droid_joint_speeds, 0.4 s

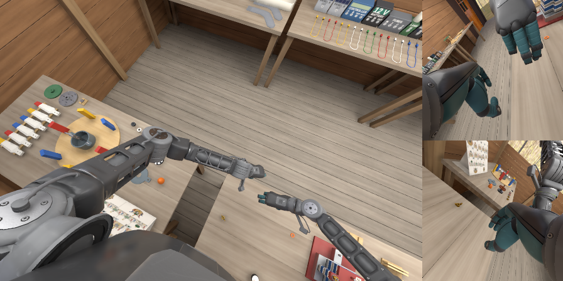R joints 33 65 -85 99 112 -36 -95, 300 -241 169, -1 8 -100, -11 99 8, 34, tips 15 22 124, 24 71 125, 7 72 125, -10 40 66. L joints 45 9 -98 76 28 -35 32, 391 -139 157, 0 0 -100, -50 87 0, 18, tips 17 -24 107, 17 -70 108, 6 -43 74, -10 -40 66. Torso joints 738. Base. Camera 208 24 994, 30 15 -94, 44 -90 0

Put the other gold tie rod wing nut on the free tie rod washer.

[-0.07, -0.25, -0.21, 0.04, -0.50, 0.05, 0.10, 0.69, 0.000, 0.014, -0.003, 0.000, -0.005, 0.000, 0.000, -0.006, 0.000, 0.000, 0.000, -0.002, 0.00, 0.00, 0.00, 0.00, 0.00, 0.00, 0.00, 0.81, 0.000, 0.000, 0.000, 0.000, 0.000, 0.000, 0.000, 0.000, 0.000, 0.000, 0.000, 0.000, 0.000, 0.000, 0.001, 0.001]
